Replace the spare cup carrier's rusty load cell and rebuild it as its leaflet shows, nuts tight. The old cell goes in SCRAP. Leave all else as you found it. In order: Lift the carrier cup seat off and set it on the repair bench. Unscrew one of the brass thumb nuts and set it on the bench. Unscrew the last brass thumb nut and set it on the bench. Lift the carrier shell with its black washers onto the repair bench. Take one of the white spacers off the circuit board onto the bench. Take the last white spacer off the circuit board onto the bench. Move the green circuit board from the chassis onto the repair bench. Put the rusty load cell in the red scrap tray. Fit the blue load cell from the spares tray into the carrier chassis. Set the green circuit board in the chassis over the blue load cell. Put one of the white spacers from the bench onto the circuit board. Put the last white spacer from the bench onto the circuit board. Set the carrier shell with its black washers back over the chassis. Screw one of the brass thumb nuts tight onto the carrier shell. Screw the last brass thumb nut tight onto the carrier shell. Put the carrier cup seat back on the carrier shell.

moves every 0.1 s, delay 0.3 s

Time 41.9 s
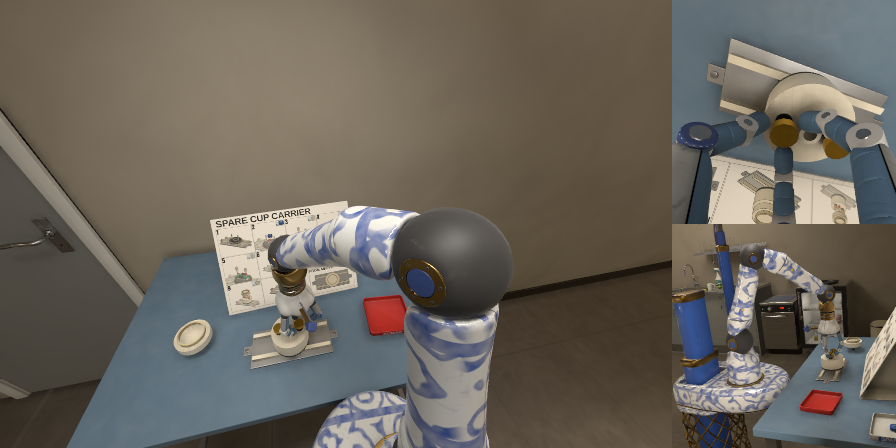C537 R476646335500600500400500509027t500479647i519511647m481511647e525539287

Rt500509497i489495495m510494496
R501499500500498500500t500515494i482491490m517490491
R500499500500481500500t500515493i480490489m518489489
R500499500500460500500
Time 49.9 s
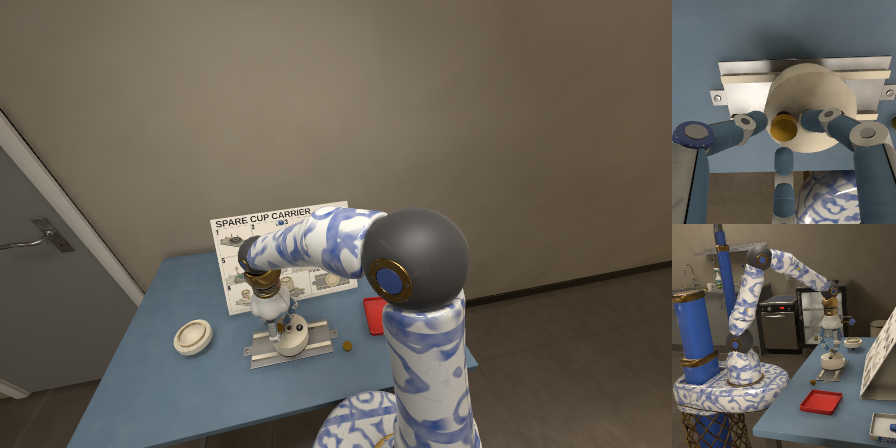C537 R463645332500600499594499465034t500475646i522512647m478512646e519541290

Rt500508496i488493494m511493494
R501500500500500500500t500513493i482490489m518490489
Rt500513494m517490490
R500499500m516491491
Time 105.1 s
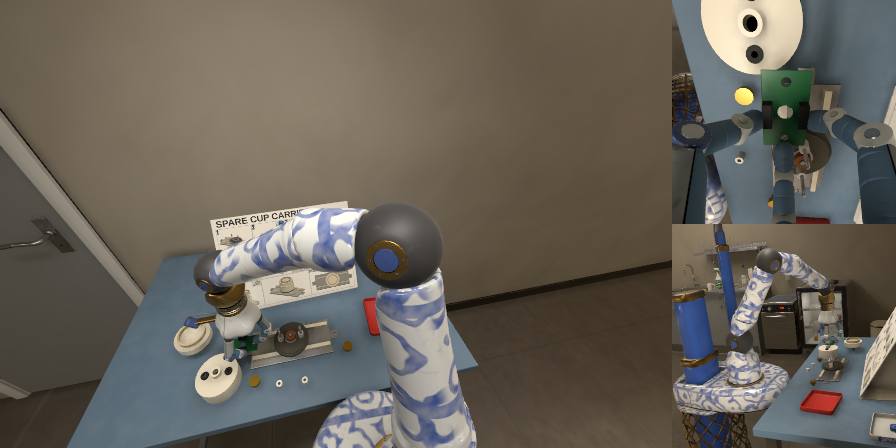C537 R445644320501600500531500595032t500473646i524516646m487508642e517545299

R455508478
R456508478
R456510479e464524500
R457512479e464526499
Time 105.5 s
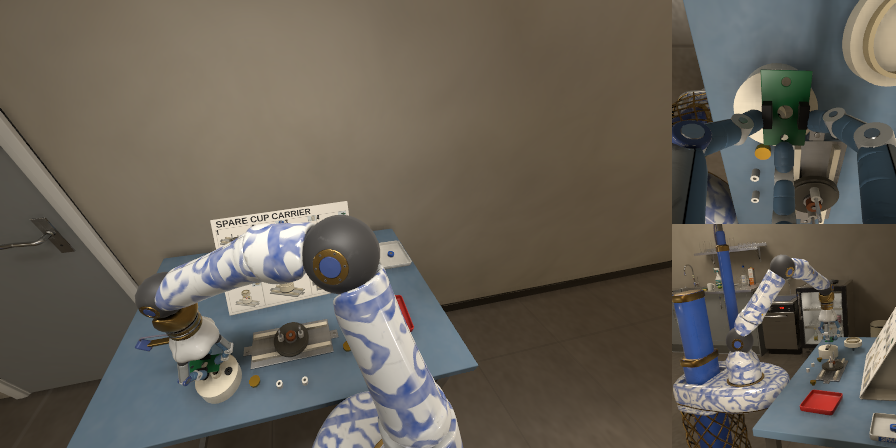C537 R425648311500600500532500595032t500473646i524516646m487508642e502552303

R463519482
R471526486
R482528492500501501500
R491526497
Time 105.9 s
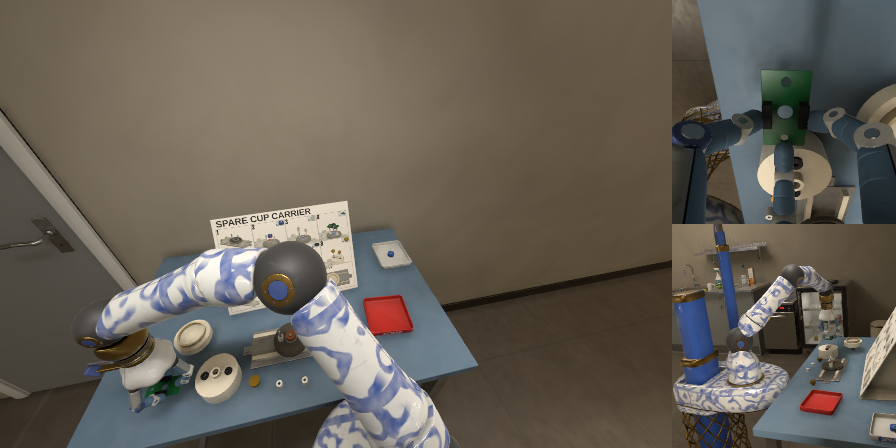C537 R406653301501600500532500595032t500473646i524516646m487508642e485563302

R497518499i492487495
R500511500
R501506501
R501502501500500501500
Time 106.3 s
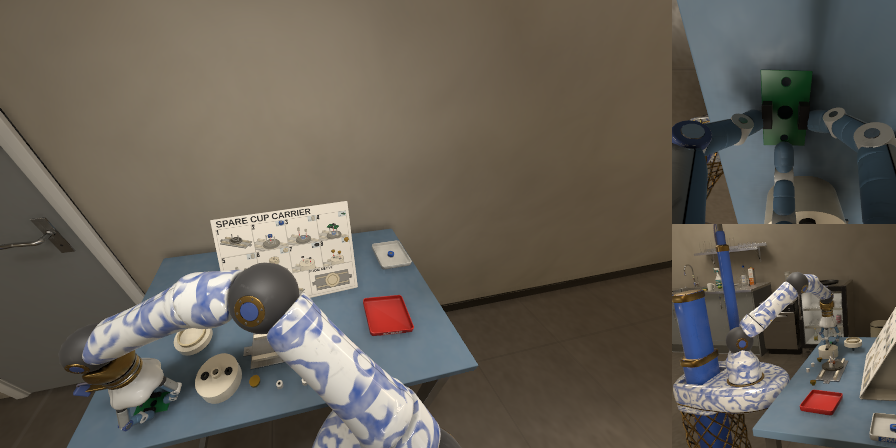C537 R399665298501600500533500594032t500473646i524516646m487508642e475572301

hold
hold
R500501500t500504499i496494498
Rt500501500i499500500
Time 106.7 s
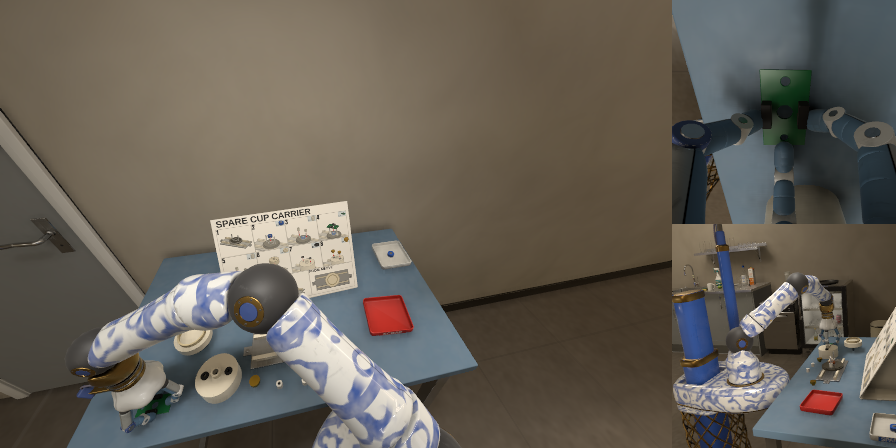C537 R399667298499600500533500594032t500473646i524515646m487508642e474573301

Rt500499500i501500500m499501500
Rt500498500i501500500m498501500
Rt500497500i502500500m497502500
Rt500497500i503501500m497502500
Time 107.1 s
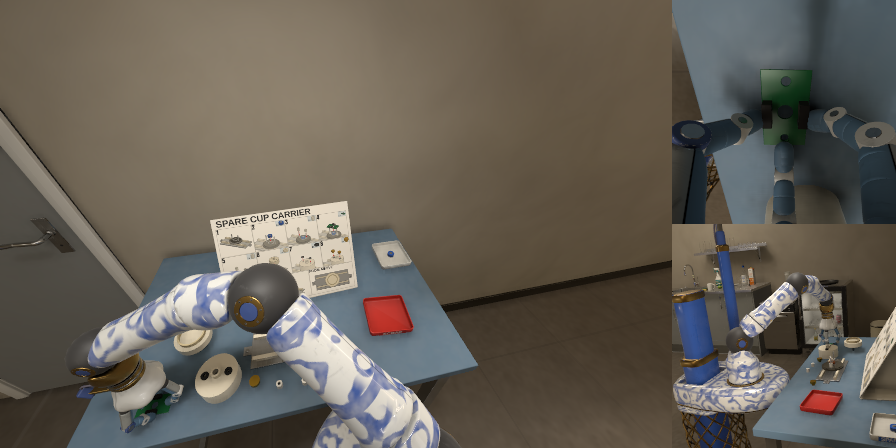C537 R399667298499600500533500594033t500472646i525516646m487508642e475573301

Rt500493500i507502500m490506502
Rt500492500i508502500m489506503
Rt500493501i508502501m489506503
R500499501t500495501i506502501m493504502
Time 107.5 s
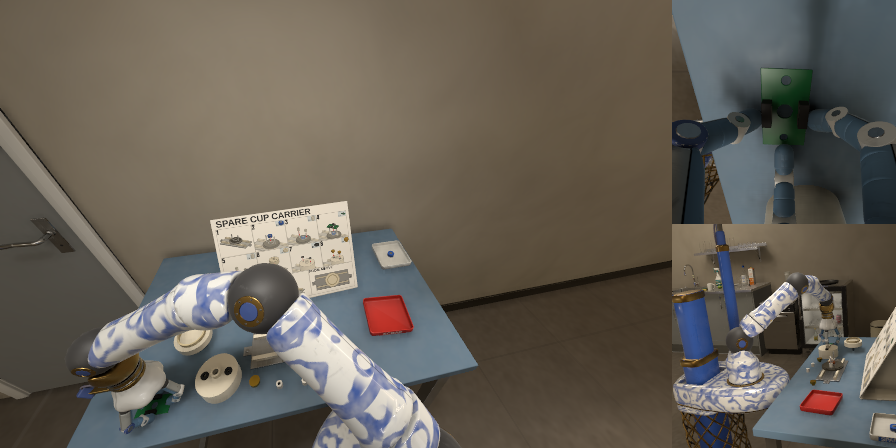C537 R399667298499600500533500594037t500470646i526517646m484510642e475573301

R500492501t500499501i502500501m495502502
R502484501t500502500i497499500m502499501
R508477504500497500500t500507498i491496498m508495498
R517473508500494500500t500502500i498500500m501499500
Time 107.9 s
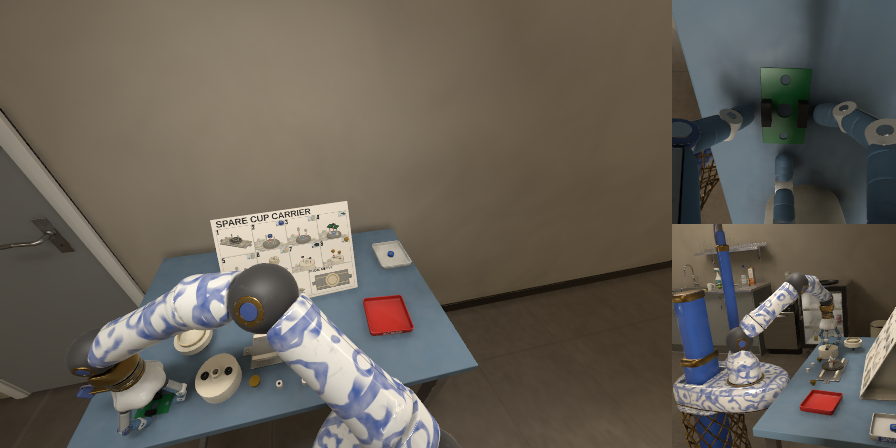C537 R399666298499600500533500594057t500462647i534519646m472516646e475572301

R529475515500492499500t500506500i496498500m504498500e528479509
R538479520500491499500t500508501i498499501m502499501e535477511
R543485523500491499500t500504500e539477509
R545488522500491499500t500505500i496498500e539479506
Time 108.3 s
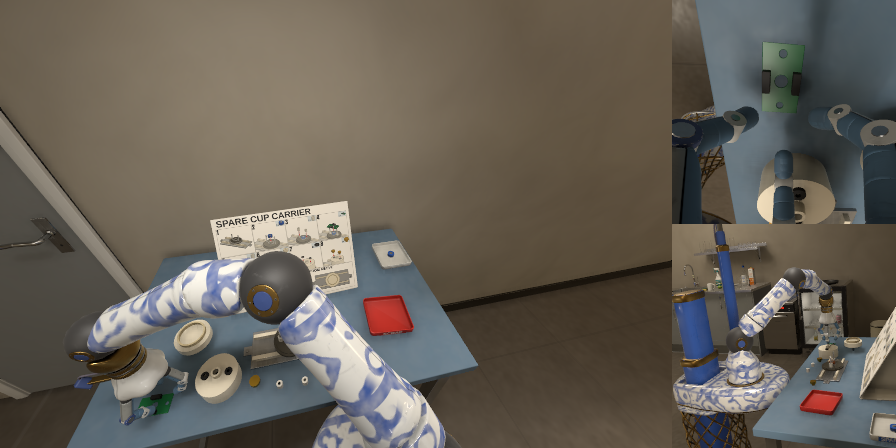C537 R404656300499600500527500596048t500466646i529517646m475514646e480567301

R546490523500491499500i496498500
R546492524500491499500i496498500
R546493523499491499500i498499499m503499499
R546492523499491498500t500505499i494496498m507496498
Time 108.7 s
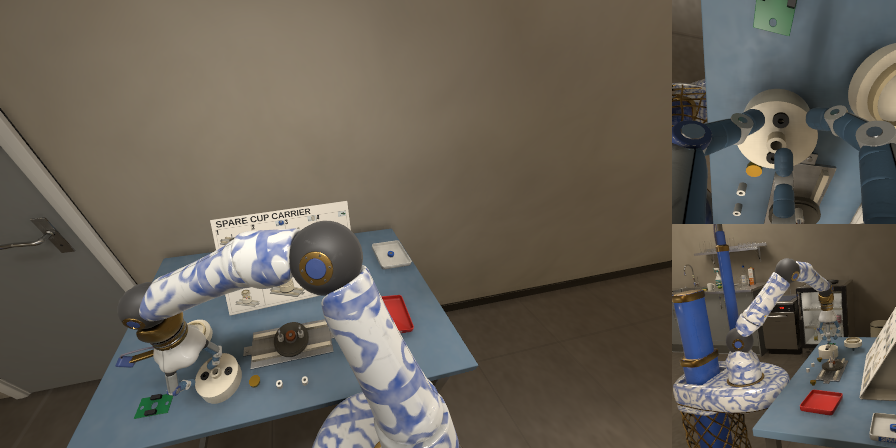C537 R423649310499600501513500599039t500473646i525515646m478513646e497556305

R546492524500491498500t500501500i499499500m501500500e534487495
R546493524500491499500t500499500m498501501e534489493
R546494524500491499500e531490490
R545495523500492499500
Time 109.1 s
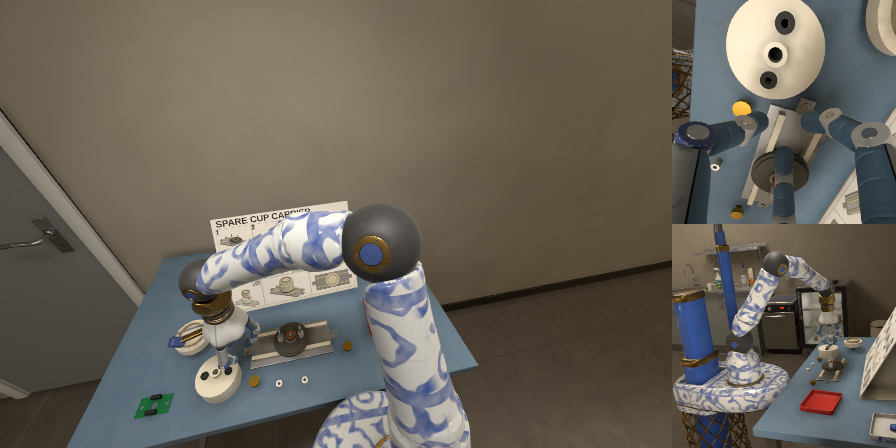C537 R443646320499600500499500600029t500477646i521512645m482511645e513548303

R539502520500492499500
R530509515499493499500
R517514509500496499500
R505516503
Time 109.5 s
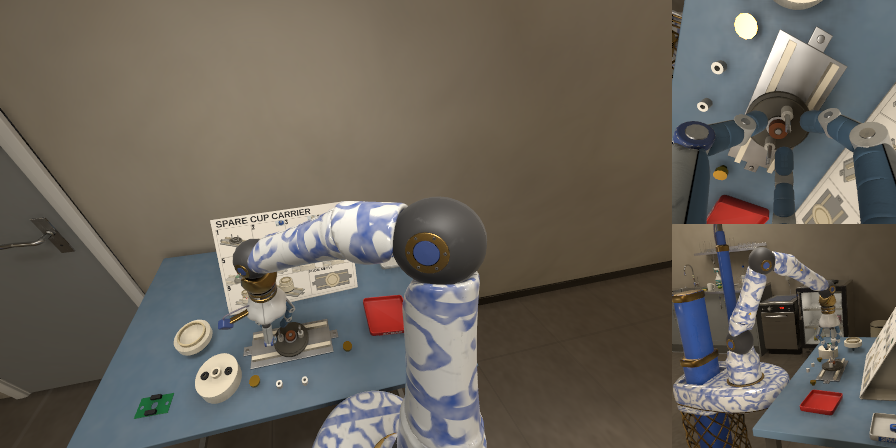C537 R463644331499600500486500599034t500475646i521512646m479512646e527543299

R501515500500500499500
R500511500
R500505500
hold
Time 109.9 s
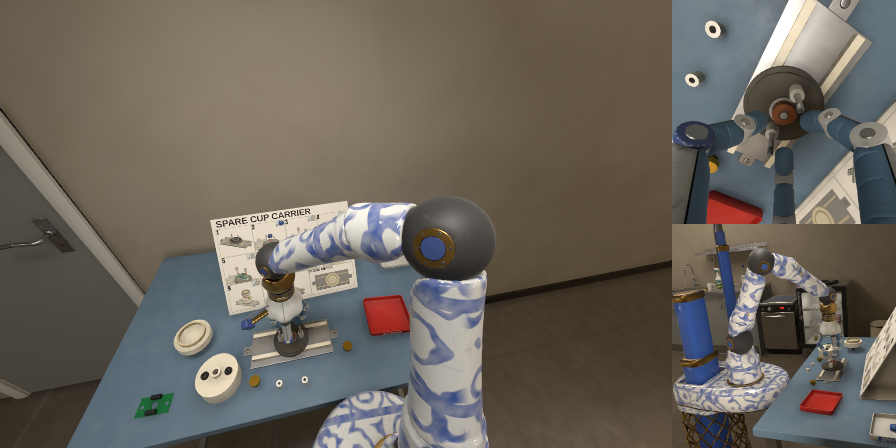C537 R469650334500600500481500598034t500475646i521512646m479512646e531544300

R500500499
hold
R500501500
R500505500
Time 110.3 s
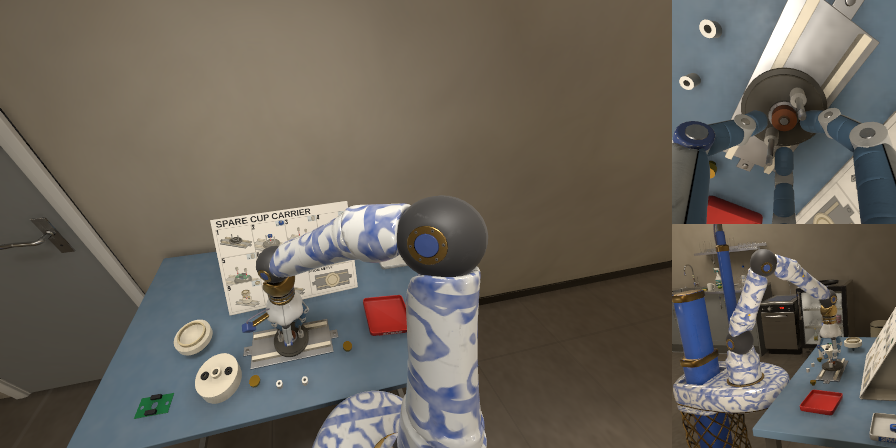C537 R469652334500600500481500598034t500475646i521512646m479512646e530545302

R500510500
R500512500
R500511500t500502500i499499500m502499500
R500506500t500508500i494496500m507496500
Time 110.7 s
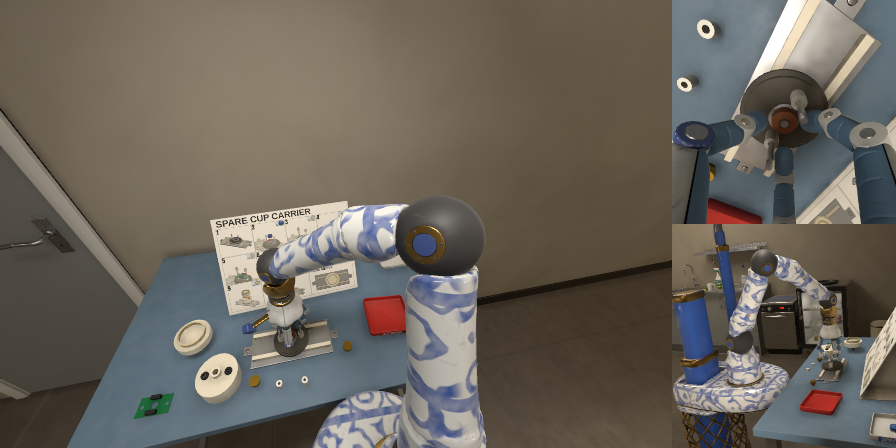C537 R469654334500600500481500598034t500475646i521512646m479512646e530545303

Rt500505500i497498500m503498500
Rt500504499i495497498m505496498
Rt500507497i490494496m510494495
Rt500508496i489493495m511493494
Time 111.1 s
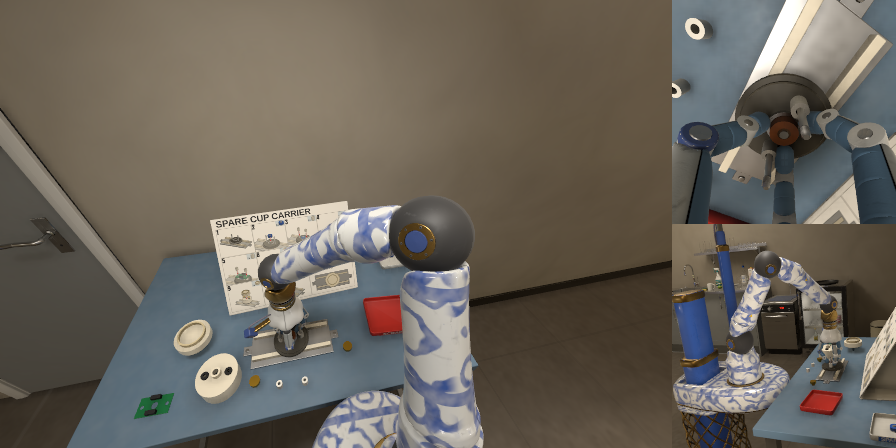C537 R469658334500600500481500598027t500480646i519511646m482511647e529547305

Ri490494496m510494496
R500498500t500507497
R500490500e504498497
R500480500e507495491
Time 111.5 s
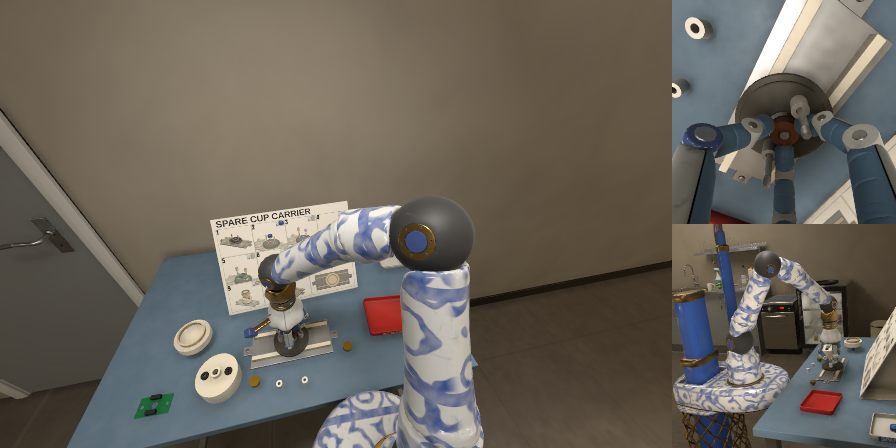C537 R469658334500600500481500598021t500482646i516509646m484510646e529547305

R501471500e507491484
R504468500
R519478505
R535491511
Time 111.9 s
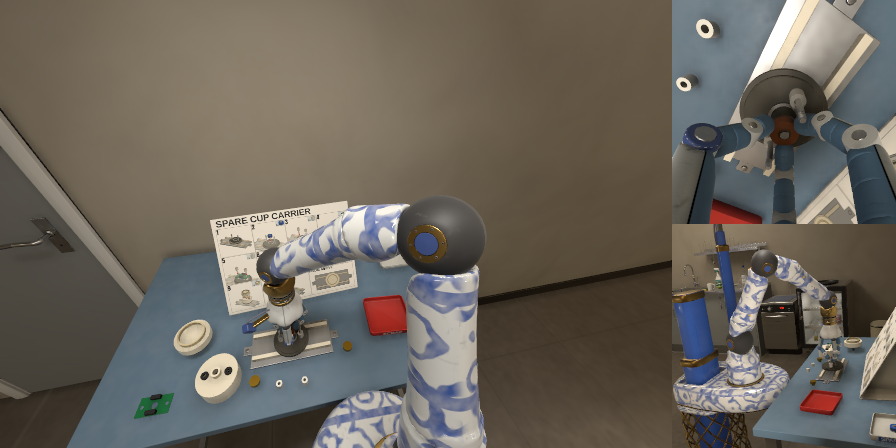C537 R469651334500600500481500598021t500482646i516509646m484509646e530545303

R543500513
R545506513
R546510514e515498493
R546510513e516500496
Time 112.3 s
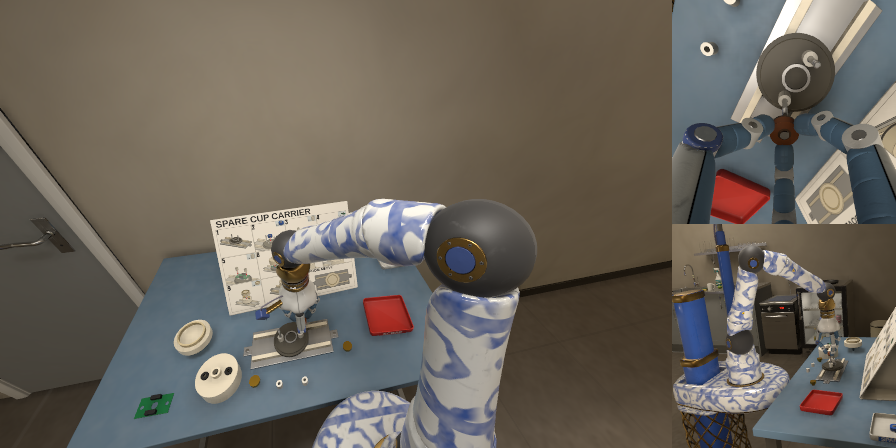C537 R480644337499600500481500598021t500482646i516509646m484509646e535541293

R545510513
R544510513
R545510513
R546510513
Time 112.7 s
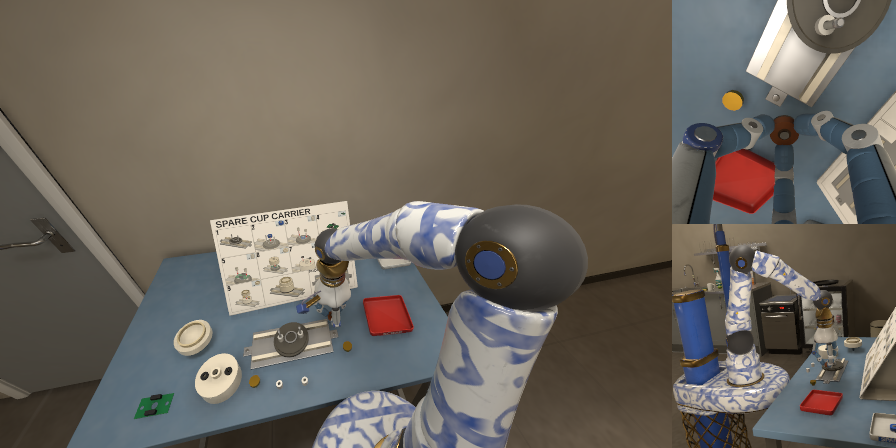C537 R500648343499600500481500598021t500482646i516509646m484509646e541540289

R545510513
R542509513e520506505
R537508511
R531506509
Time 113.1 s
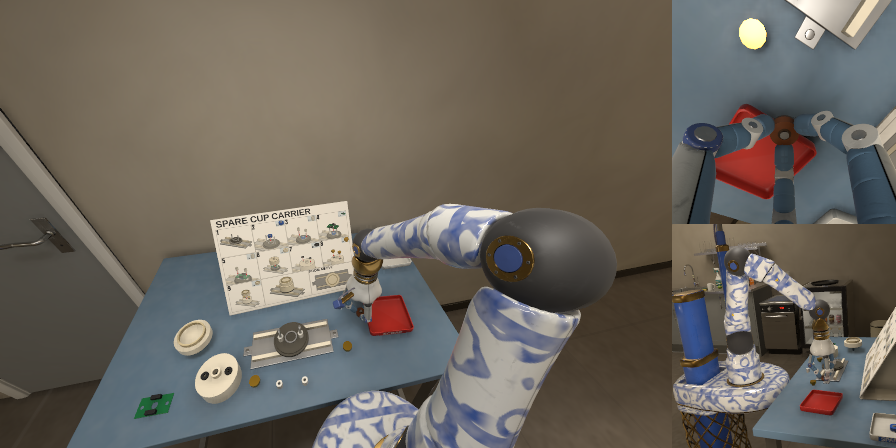C537 R521653349499600500481500598021t500482646i516509646m484509646e548541289

R524505507
R517504505
R509502503
hold
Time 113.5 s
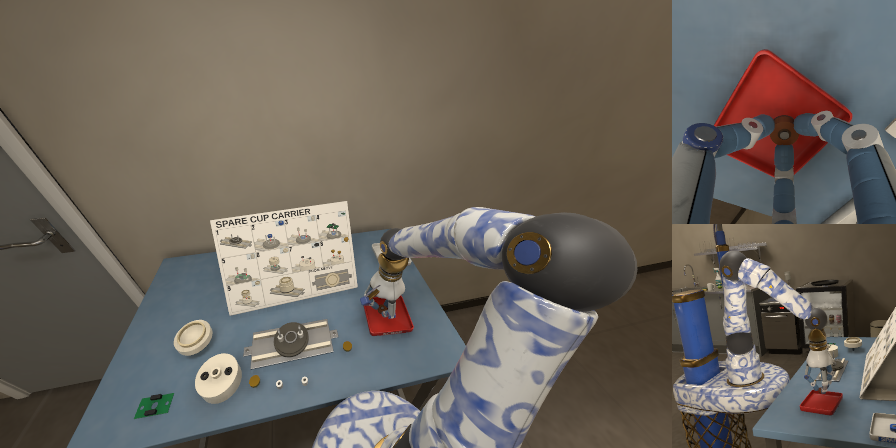C537 R536656353499600500481500598021t500482646i516509646m484509646e557544292

hold
hold
R500507499
R501515499
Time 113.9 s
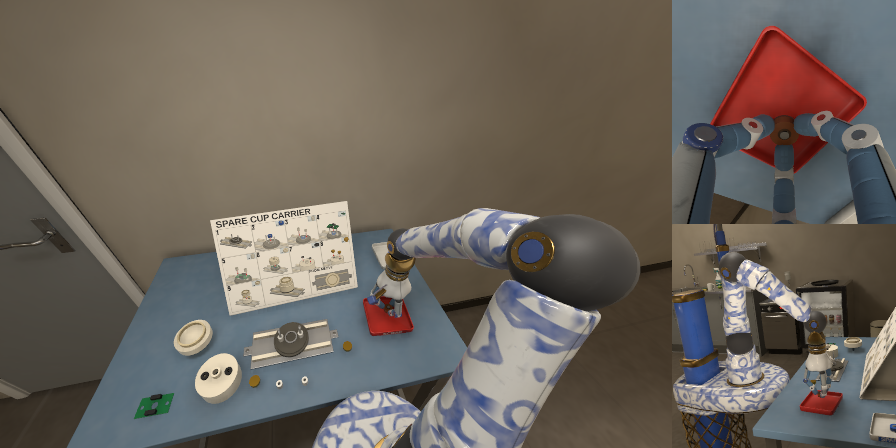C537 R540657354500600500481500598021t500482646i516509646m484509646e559545292

R501517500
R500515500
R499508500
R500502499
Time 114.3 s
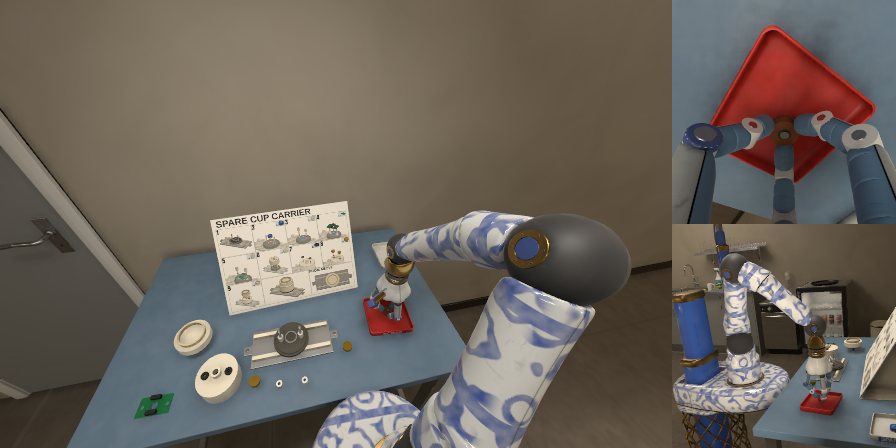C537 R540662354500600500481500598021t500482646i516509646m484509646e559546294

hold
hold
Rt500505498i492496496m507496496
Rt500502500i497499499m503499499
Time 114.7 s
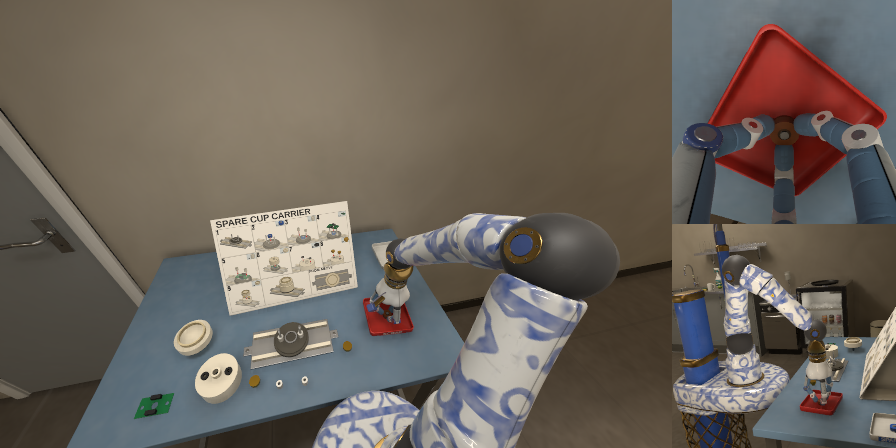C537 R540665354500600500481500598021t500482646i516509646m484509646e560547297

Rt500499500i501500500m499500500
Rt500499500i501501500m499501500
Rt500498500i502501500m498501500
Rt500498500i502501500m498501500
